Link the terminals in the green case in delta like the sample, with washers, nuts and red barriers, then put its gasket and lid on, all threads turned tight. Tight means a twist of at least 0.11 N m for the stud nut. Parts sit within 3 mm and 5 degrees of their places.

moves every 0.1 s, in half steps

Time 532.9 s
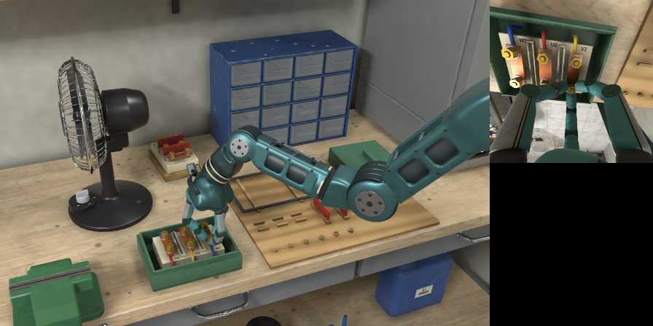C531 R484687482500600500600500505013t500485650i513508650m487507651e560636454

R500500500500382500500
R500500502500374502500t500496502i503502502m499501501
R498500502500376500500i504502502m502499501
R498500500498380500500
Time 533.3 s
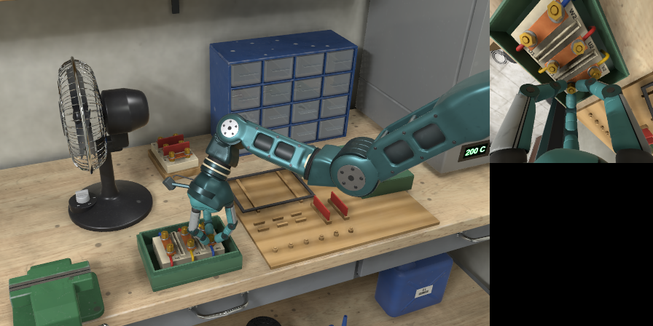C531 R484687482500600501562499578017t500482652i515509652m487507652e552627463

R498498498498414500500m501499501
Rt500505498i495497498m505497497
R500500502500524500500t500511495i487493494m512493492
R500500502500578500500t500515493i482489490m518489488
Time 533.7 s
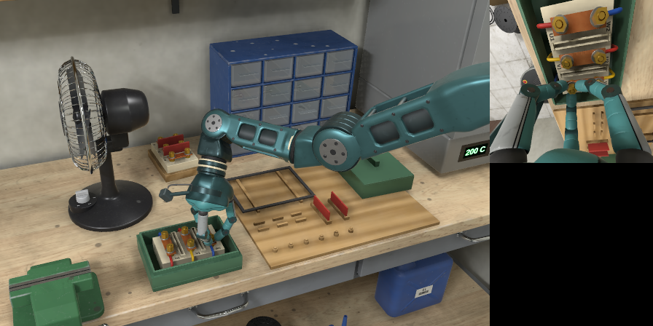C531 R484687482501600500535500594011t500486650i512507650m488507652e547619466

R500498500502612500500t500510495
R500498500502622500500t500508496i489494493m514492491
R500498500500624500500t500503498i495497497m507496496
R500498500500624502500t500499500i500500501m499500500
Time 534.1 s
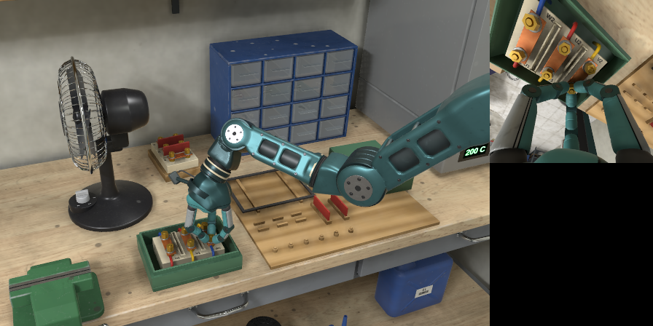C531 R484687482501600500593499538010t500487650i512507650m489506652e558633458

R500498500500564502500t500499500i501500500
R500498498500470502500t500499500i501501500m499501500
R502500500500400500500t500499500
R500502502500378500500t500497501i503502501
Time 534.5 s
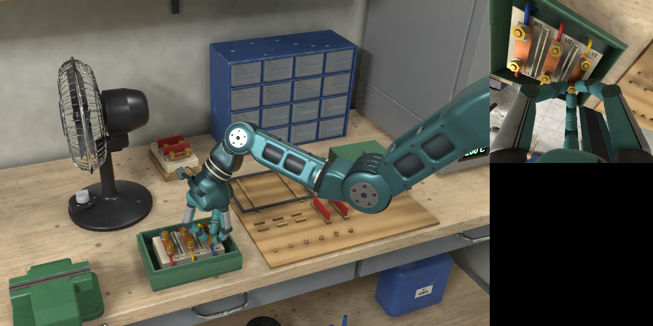C531 R484687482500600500592500540014t500485651i513508651m487507652e558633458

R498500500500376500500t500496502m503498501
R498500500500378500500i502501501m500500501
R500498498498404500500t500504498i493496497m507496496
R500496498498450500500t500511495i486492493m514492491
